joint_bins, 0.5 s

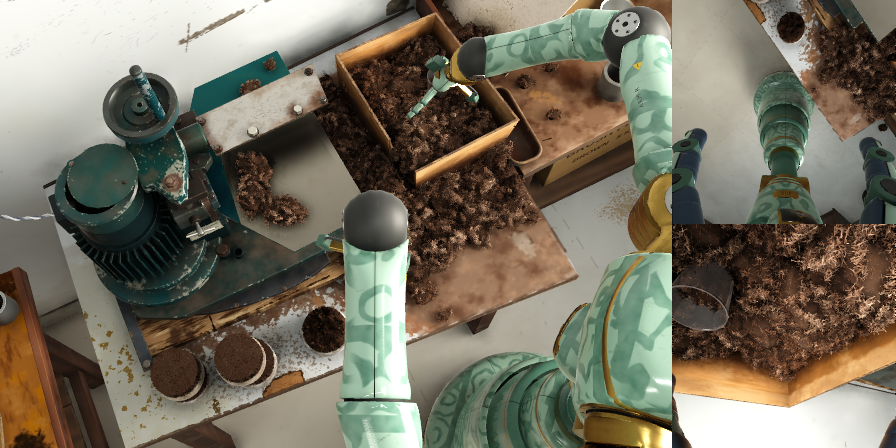R joints 91 74 -124 82 76 -27 -59, 424 -442 142, 49 -9 -87, 16 99 0, 83, tips 0 -64 87, 0 64 88. L joints 126 23 -93 94 -60 97 -18, 359 20 465, 0 0 -100, 0 -100 0, 83, tips 0 50 96, 0 -49 97. Torso joints 410. Camera 264 283 1341, 17 -33 -93, -94 -33 -6

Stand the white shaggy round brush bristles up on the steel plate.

133 151 144 233 35 65 230 255 128 138 134 128 118 133 127 175 129 151 121 141 107 255 128 128 128 128 128 128 128
